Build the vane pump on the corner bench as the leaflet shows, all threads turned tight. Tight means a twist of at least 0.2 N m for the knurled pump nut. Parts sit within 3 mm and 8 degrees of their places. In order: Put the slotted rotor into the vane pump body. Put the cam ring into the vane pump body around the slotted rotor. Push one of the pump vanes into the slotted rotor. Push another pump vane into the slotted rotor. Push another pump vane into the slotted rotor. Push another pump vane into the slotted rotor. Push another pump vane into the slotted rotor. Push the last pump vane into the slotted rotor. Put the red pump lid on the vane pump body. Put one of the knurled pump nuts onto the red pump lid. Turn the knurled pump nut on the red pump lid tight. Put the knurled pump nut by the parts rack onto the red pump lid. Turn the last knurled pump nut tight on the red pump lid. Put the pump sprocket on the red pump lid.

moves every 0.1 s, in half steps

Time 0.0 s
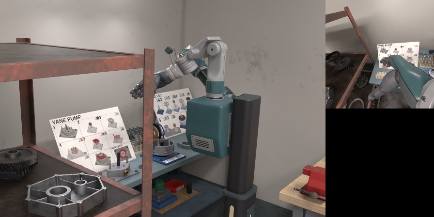C513 R485570606450566444429506570096t515488623i521606624m504606625r487607622l472604602e539538696

R500500496
R500496496
R500488496e500490502
R502478496e500476502
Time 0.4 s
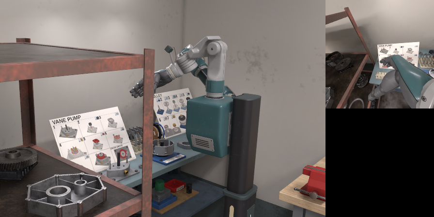C513 R485568606450566444429506570096t515488623i521606624m504606625r487607622l472604602e539538696

R502466496e500464502
R500456496e500460502
R500500496e498496502
Re500520502
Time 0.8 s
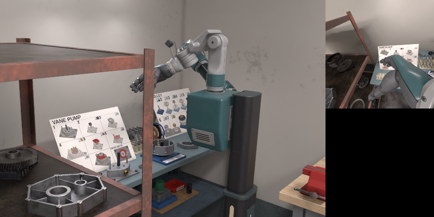C513 R485564606450566444429506570096t515488623i521606624m504606625r487607622l472604602e539532696

hold
hold
hold
hold
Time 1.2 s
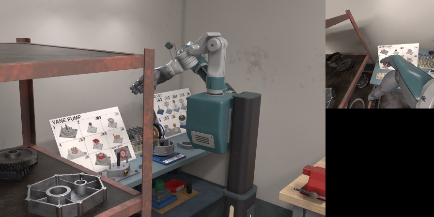C513 R485566606450566444429506570096t515488623i521606624m504606625r487607622l472604602e539534696

Re482518502
Re456544502
R500502496e440564499
Re436570493
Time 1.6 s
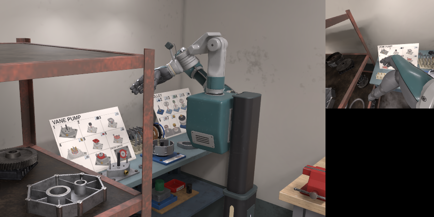C513 R485566606450566444429506570096t515488623i521606624m504606625r487607622l472604602e531541696

R500502496e438572489
Re440574483
R500502496502500500500e444574475
Re456560476
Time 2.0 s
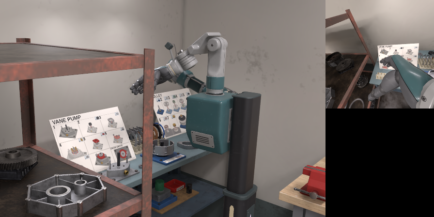C513 R485566606450566444429506570096t515488623i521606624m504606625r487607622l472604602e519556693

hold
R502500496
hold
hold
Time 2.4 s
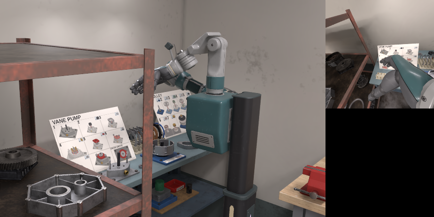C513 R485566606450566444429506570096t515488623i521606624m504606625r487607622l472604602e516560691

hold
B501499502
B502497509
B504493519
B507488530
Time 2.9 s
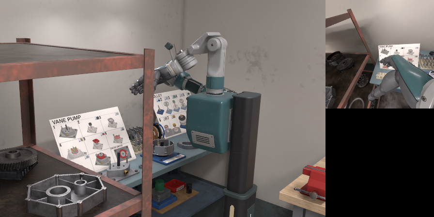C513 R485566605452566443427506568096t515488623i521606624m504606625r487607622l472604602e514560691

B510484539
B512481548
B514479556
B516477564
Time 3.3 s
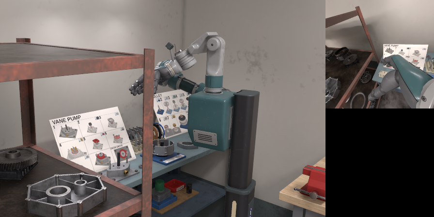C513 R486566603460566437419506558096t515488623i521606624m504606625r487607622l472604602e504560692

B518474570
B520472575
B521471579
B522470582
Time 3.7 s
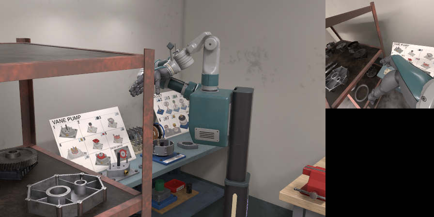C513 R488566600472566430409506542096t515488623i521606624m504606625r487607622l472604602e486560690

B522469583
B522469583
B521470582
B521471580
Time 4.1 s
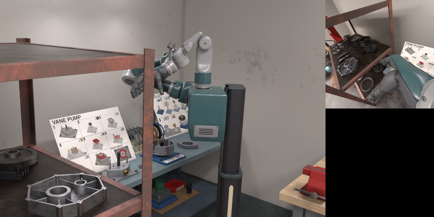C513 R491566596490566426402506519096t515488623i521606624m504606625r487607622l472604602e468560683

B520472577
B518473572
B516475566
B515478559
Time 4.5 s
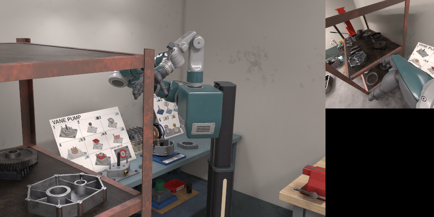C513 R495566593508566426400506495096t515488623i521606624m504606625r487607622l472604602e453560673

B513481551
B510484542
B508488532
B506491523
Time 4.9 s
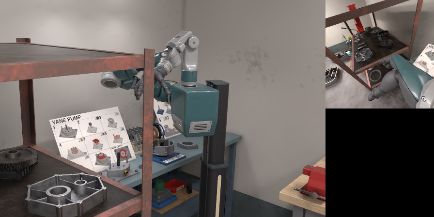C513 R497566592517566427402506483096t515488623i521606624m504606625r487607622l472604602e446560665

B503495513
hold
hold
hold
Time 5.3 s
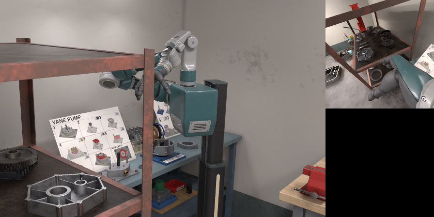C513 R498566592519566428402506480096t515488623i521606624m504606625r487607622l472604602e445560664

hold
hold
R502498500
R504490500e500492500
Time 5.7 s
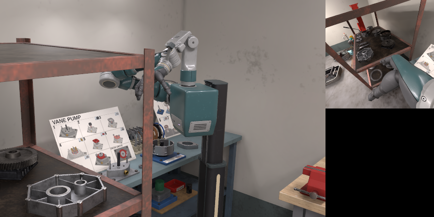C513 R498566592519566428402506480096t515488623i521606624m504606625r487607622l472604602e445560664

R504478498e500478500
R504466498e498466500
R504456498e498456502
R504500500e496498502
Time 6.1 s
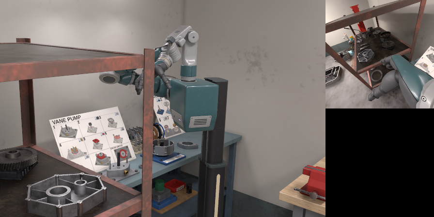C513 R498559592519566428402506480096t515488623i521606624m504606625r487607622l472604602e445553664

Re498522502
hold
hold
hold
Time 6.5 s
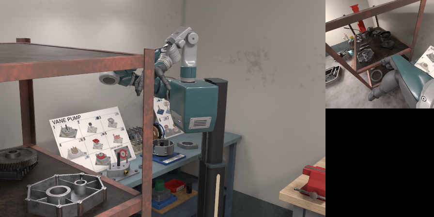C513 R498561592519566428402506480096t515488623i521606624m504606625r487607622l472604602e445555664

R502500498
R492502496e494502514
R480504492e488500528
R460508490e482496554
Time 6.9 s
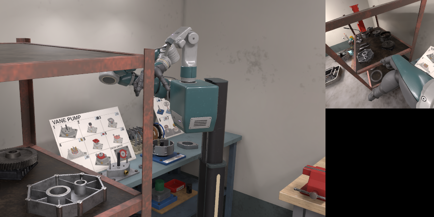C513 R496562591519566428402506480096t515488623i521606624m504606625r487607622l472604602e444555667

R440512489500502500500e481490576
R422518493502504498500e481488592
R412524499504508498500e481506582
R410530511508512498500e483524566
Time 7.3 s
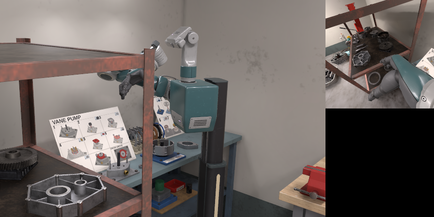C513 R480566590518567428402507483096t515488623i521606624m504606625r487607622l472604602e440554683

R412534519510514498500
R416536525512516498500
R420538529512518498500
R428534527512516496500
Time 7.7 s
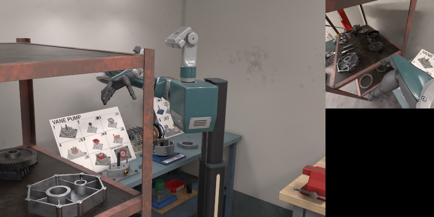C513 R464572594513572432401510492096t515488623i521606624m504606625r487607622l472604602e437561694

R438530523510514498500
R458520516506510498500
R476512508504506500500
R490506502502504500500
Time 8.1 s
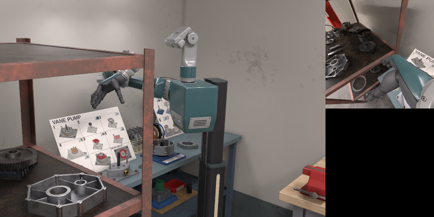C513 R452578599508575435401513502096t515488623i521606624m504606625r487607622l472604602e437564700

R500502500
hold
hold
hold
hold
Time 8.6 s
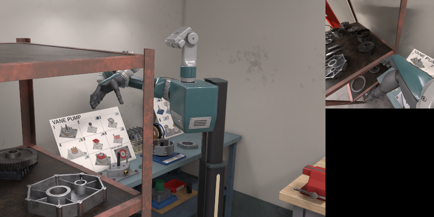C513 R451579599508576435401512503096t515488623i521606624m504606625r487607622l472604602e437565700

R504498496
R506498496
hold
R506500498
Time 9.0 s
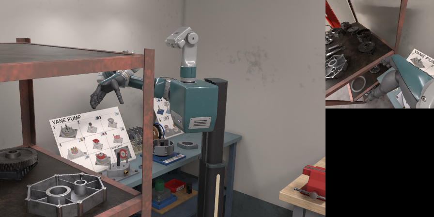C513 R451579599508576435401512503096t515488623i521606624m504606625r487607622l472604602e437564699

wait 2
R502496498
R502488498e500486504
R504476498e500472504
R504464498e500462504
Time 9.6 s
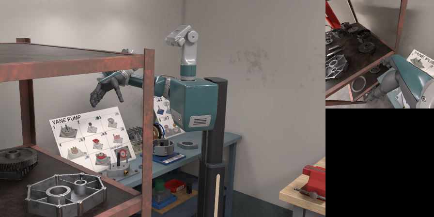C513 R451576599508576435401512503096t515488623i521606624m504606625r487607622l472604602e437561699

R504454498e500458502
R504442498e502452500
R504450500e500458500
R504458500e500460502
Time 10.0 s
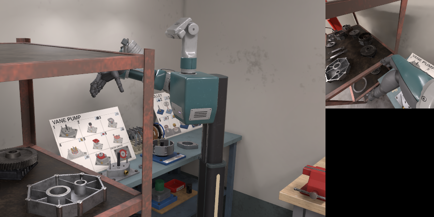C513 R451565599507576435401512503096t515488623i521606624m504606625r487607622l472604602e437552699

R502456498e500458502
R502458498e500460502
R504458498e500460502
R504460498e500460502
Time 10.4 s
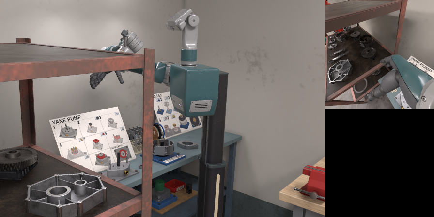C513 R451558599508576435401512503096t515488623i521606624m504606625r487607622l472604602e437543699

R504458498e500460502
R504460498e500462502
R504460500e500464502
R504462500e498464502
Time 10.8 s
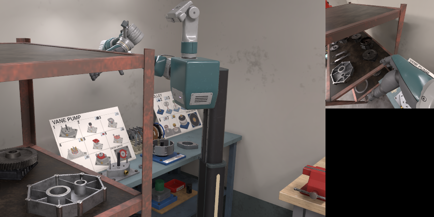C513 R451549599508576435401512503096t515488623i521606624m504606625r487607622l472604602e437534699

R504458498e498460502
R504460498e498460502
R504470498e498466504
R504484498
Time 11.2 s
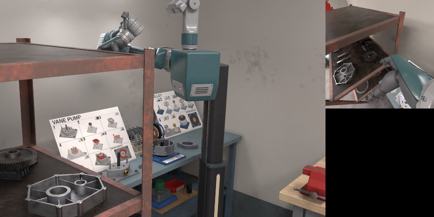C513 R451540599508576435401512503096t515488623i521606624m504606625r487607622l472604602e437526699

hold
hold
hold
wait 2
Rr500499500
